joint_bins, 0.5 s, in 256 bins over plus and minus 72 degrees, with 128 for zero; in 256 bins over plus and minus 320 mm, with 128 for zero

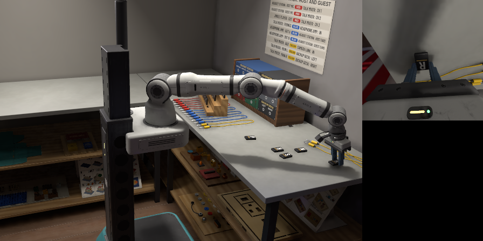R joints 36 77 33 10 58 -38, 730 -445 29, 25 0 -97, 4 100 1, 31. Torso joints 519. Base. Camera -491 -1542 796, 36 85 -38, 92 -38 3

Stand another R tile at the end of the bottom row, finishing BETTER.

116 103 176 117 112 154 50 128 128 128 128
